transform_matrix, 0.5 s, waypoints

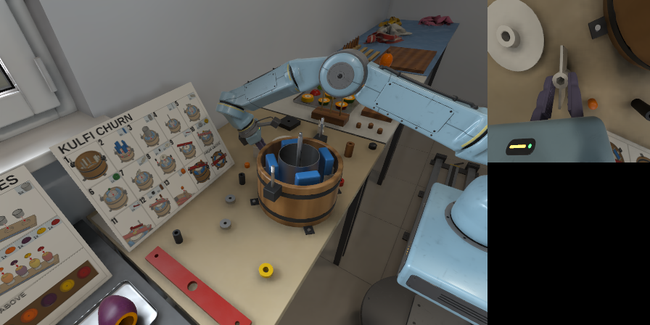R 657 56 44, -40 -29 -87, -59 81 0, 21. Base. Camera 241 643 564, 52 -59 -62, -78 -62 -6
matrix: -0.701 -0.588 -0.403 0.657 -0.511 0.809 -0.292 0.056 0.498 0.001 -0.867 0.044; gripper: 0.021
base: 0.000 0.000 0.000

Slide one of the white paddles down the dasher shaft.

matrix: -0.861 -0.120 -0.494 0.645 -0.105 0.993 -0.058 0.063 0.497 0.002 -0.868 0.145; gripper: 0.000
